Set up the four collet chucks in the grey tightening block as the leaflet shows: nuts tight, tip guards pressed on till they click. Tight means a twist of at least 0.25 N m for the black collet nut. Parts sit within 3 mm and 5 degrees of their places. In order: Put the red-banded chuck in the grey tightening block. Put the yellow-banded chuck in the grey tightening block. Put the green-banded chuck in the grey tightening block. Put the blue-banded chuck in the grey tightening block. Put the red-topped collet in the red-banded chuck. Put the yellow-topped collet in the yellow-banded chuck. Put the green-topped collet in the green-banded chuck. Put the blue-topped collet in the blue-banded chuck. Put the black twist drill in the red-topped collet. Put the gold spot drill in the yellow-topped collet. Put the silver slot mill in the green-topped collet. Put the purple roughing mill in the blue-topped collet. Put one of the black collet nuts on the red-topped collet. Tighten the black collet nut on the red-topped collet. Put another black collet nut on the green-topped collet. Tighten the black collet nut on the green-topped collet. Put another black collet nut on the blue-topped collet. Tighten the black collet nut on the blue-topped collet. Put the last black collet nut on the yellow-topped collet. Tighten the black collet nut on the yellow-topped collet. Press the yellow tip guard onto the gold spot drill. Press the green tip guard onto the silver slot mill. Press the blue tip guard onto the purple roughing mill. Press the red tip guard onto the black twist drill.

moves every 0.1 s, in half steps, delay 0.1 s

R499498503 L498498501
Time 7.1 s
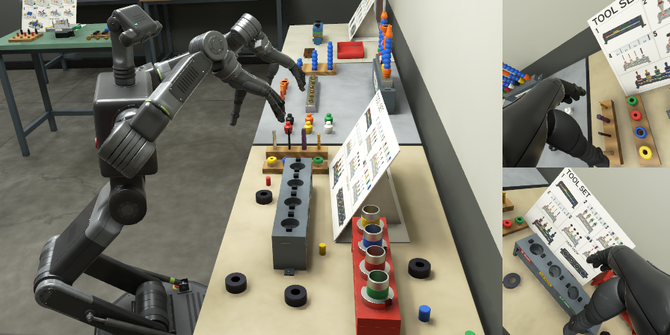C528 R496630566500600500598500520096t515488623i521606624m504606625r487607622l472604602e427619508 L517642651500600500402500480096t515512623i521394624m504394625r487393622l472396602e466625714

R496492501 L496492501
R496482501e489480500 L496480501e501500491
R494466502499500498500e481458501 L494466502499500498500e501494485
R494452502e477440502 L494452502e499484481
R494442502e478434504 L494444502e497474480
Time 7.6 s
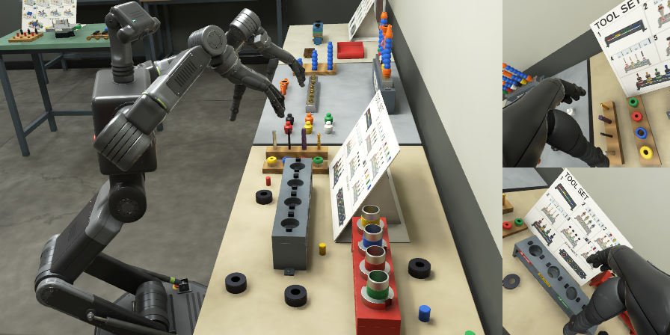C528 R495624566500600500598500520096t515488623i521606624m504606625r487607622l472604602e424611509 L516636651500600500402500480096t515512623i521394624m504394625r487393622l472396602e466623712

R496448501e484440502 L497450503e495472482
R499452503e485442501 L501454502e496470484
R501456502e487446501 L501458502e495468487
R501454502e488444502 L498454501e495466487
R499458503e489450500 L499458503e496468489
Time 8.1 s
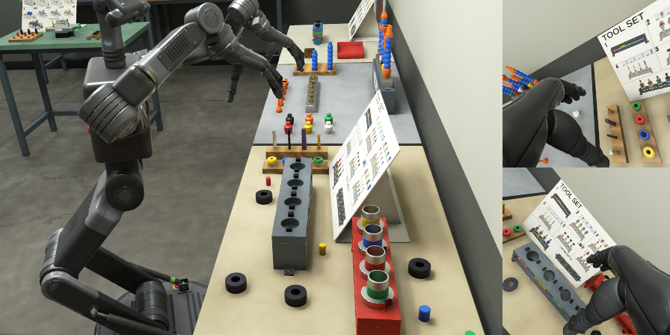C528 R495612566500600500598500520096t515488623i521606624m504606625r487607622l472604602e421596510 L516624650500600500402500480096t515512623i521394624m504394625r487393622l472396602e465616709

R499456503e491450499 L499458503e496468489
R499454503e492448501 L499456503e498468488
R501456502e492448501 L499456503e497468486
R501454502e492448501 L501456502e499468485
R499456503e494450500 L501458502e499470485
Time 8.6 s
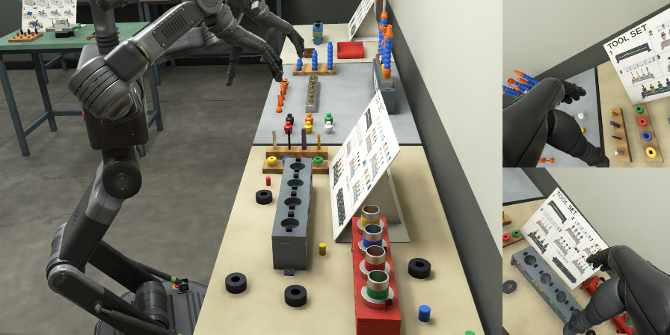C528 R495602566500600500598500520096t515488623i521606624m504606625r487607622l472604602e419582510 L517614651500600500402500480096t515512623i521394624m504394625r487393622l472396602e464608706

R499456503e496450500 L499458503e501472485
R499464503e497456497 L499464503e501478487
R499476503500500500500e499470498 L499476503e502492484
R499490503 Le503504486
L499500503501500502500
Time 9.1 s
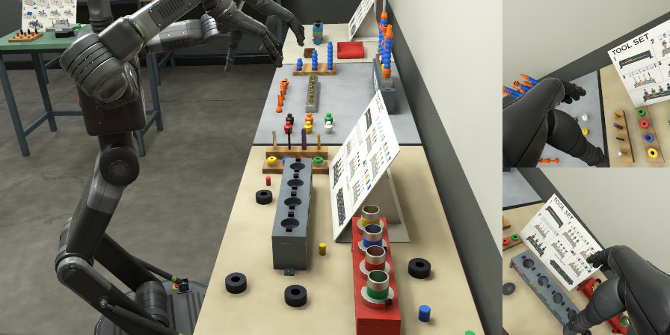C528 R496595566500600500598500520096t515488623i521606624m504606625r487607622l472604602e418573510 L517607651500600500402500480096t515512623i521394624m504394625r487393622l472396602e464605703

hold
hold
hold
E501500
E514507
E542520
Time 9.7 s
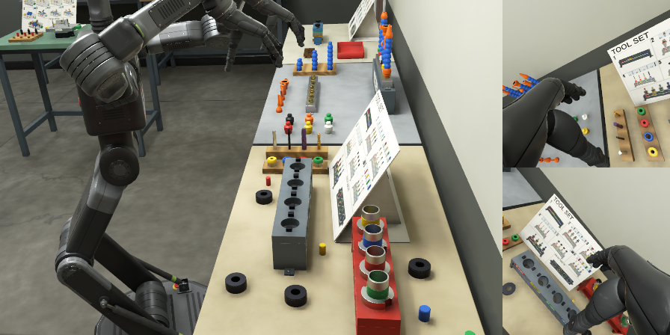C528 R496595566500600500598500520096t515488623i521606624m504606625r487607622l472604602e418573510 L517607651500600500402500480096t515512623i521394624m504394625r487393622l472396602e464605703

E575535
E600546
E606549
E591541
E558526
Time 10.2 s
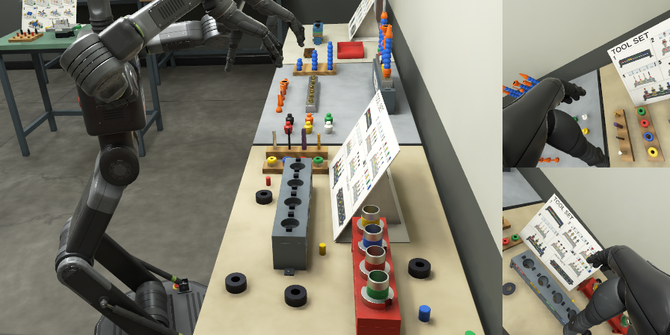C528 R496595566500600500598500520096t515488623i521606624m504606625r487607622l472604602e418573510 L517607651500600500402500480096t515512623i521394624m504394625r487393622l472396602e464605703

hold
hold
hold
hold
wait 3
B503494494
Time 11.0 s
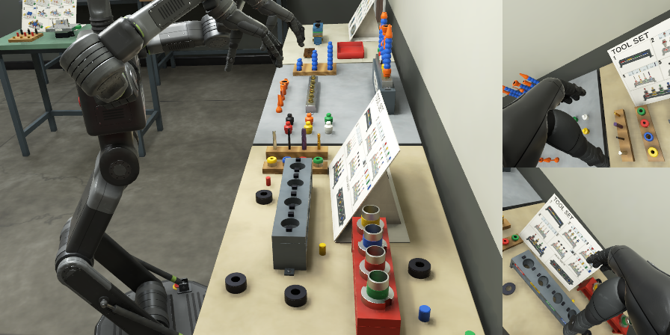C528 R496595566500600500598500520096t515488623i521606624m504606625r487607622l472604602e418573510 L517607651500600500402500480096t515512623i521394624m504394625r487393622l472396602e464605703

B507484484
L501498496 B512473472
B516463462
B519456455
B521450449
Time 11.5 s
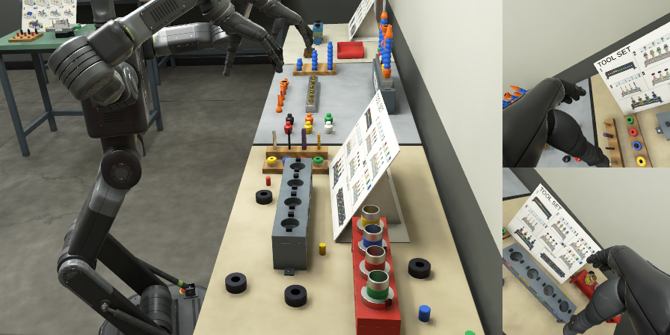C528 R496594546500600500599500511096t515488623i521606624m504606625r487607622l472604602e413574494 L525607628500600500401500489096t515512623i521394624m504394625r487393622l472396602e480605680

B522447447
B521448448
B520453452
B518458457
B514467466
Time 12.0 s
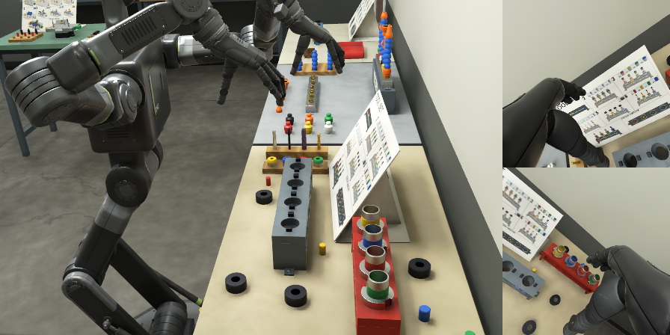C528 R493595501500600501600500492096t515488623i521606624m504606625r487607622l472604602e401573469 L537607577500600501400499508096t515512623i521394624m504394625r487393622l472396602e502605640

B510476476
B505488487
hold
hold
hold
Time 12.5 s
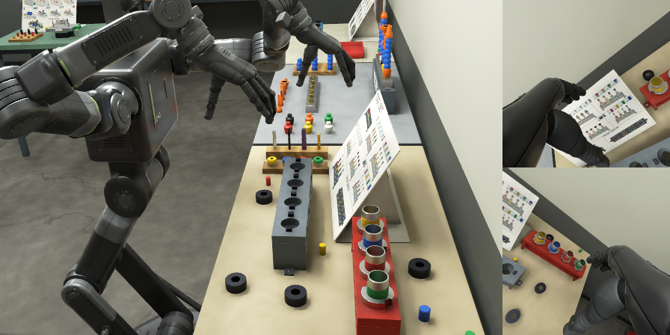C528 R489595489500600500599500486096t515488623i521606624m504606625r487607622l472604602e397572463 L538607562500600500401500514096t515512623i521394624m504394625r487393622l472396602e506605630

hold
hold
hold
hold
hold
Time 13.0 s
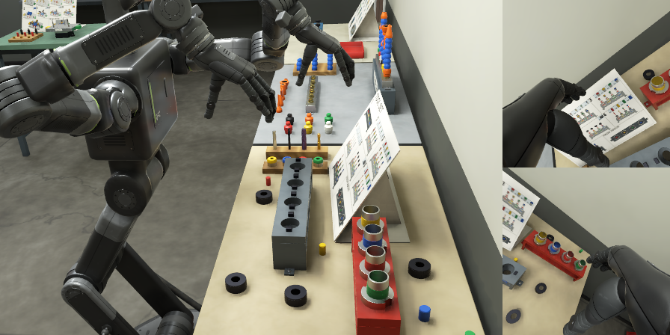C528 R489595488500600500599500486096t515488623i521606624m504606625r487607622l472604602e397573463 L538607561500600501401500514096t515512623i521394624m504394625r487393622l472396602e506605629

L497498510
R499498504 L494500529500502500500e504494532
L489504552500504500500e509488567
R498498500 L483508583500506500500e510484604
L477508604500508500500e502478625
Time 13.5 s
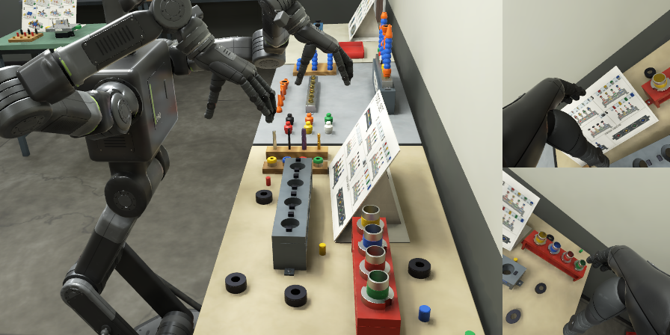C528 R489595488500600500599500486096t515488623i521606624m504606625r487607622l472604602e397573463 L536608570500600501401500516096t515512623i521394624m504394625r487393622l472396602e507603640

L475514618500508500500e491478644
L474516624500510500500e476476652
L474512622500510502500e461470648
L472512623500510502500e450482642
L473514619498510502500e446506624
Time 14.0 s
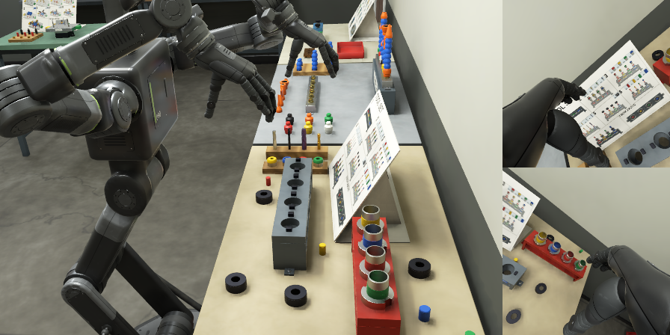C528 R489595489500600500599500486096t515488623i521606624m504606625r487607622l472604602e397573462 L531611597500600501403500523096t515512623i521394624m504394625r487393622l472396602e501597677

L474516621500510502500e439524619
L476514622500508502500
L476512622500508500500
L476514622500508500500
L476514620500510500500
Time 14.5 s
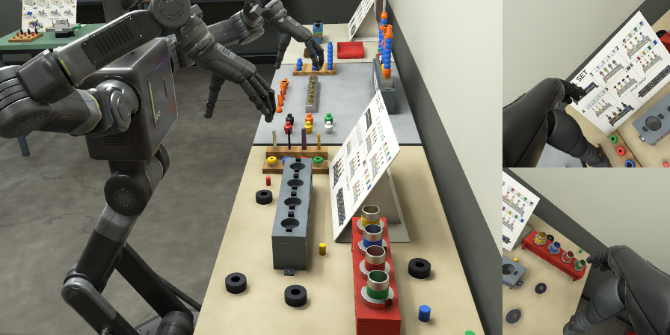C528 R489595489500600500599500486096t515488623i521606624m504606625r487607622l472604602e397574462 L524615629500600500405501531096t515512623i521394624m504394625r487393622l472396602e483604704

L476514620500510502500
L475514618500510502500
L475514618500508500500
L475514618500508500500
L478514620500508500500
